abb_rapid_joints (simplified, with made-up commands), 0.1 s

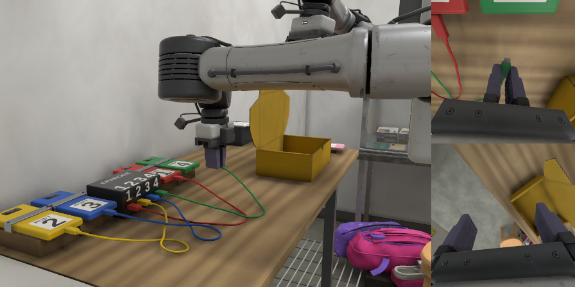R joints 106 51 -74 137 112 -90 28, 329 -158 314, 11 20 -97, 88 -48 0, 94. L joints 88 6 -101 82 90 -78 65, 522 -58 67, 0 0 -100, -20 -98 0, 11. Torso joints 285. Base. Camera 83 812 330, 44 -87 -21, -89 -45 -1
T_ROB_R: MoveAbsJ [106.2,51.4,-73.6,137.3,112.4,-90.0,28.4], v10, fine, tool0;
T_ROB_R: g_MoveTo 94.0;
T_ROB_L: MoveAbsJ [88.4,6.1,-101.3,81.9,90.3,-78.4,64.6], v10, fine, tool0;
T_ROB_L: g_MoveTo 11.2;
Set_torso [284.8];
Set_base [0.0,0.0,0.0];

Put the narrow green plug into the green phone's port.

T_ROB_R: MoveAbsJ [106.2,51.4,-73.6,137.3,112.4,-89.9,28.5], v10, fine, tool0;
T_ROB_L: MoveAbsJ [87.4,3.3,-100.8,75.2,90.5,-78.7,68.2], v300, fine, tool0;
T_ROB_L: g_MoveTo 0.0;
Set_base [0.2,0.0,0.0];
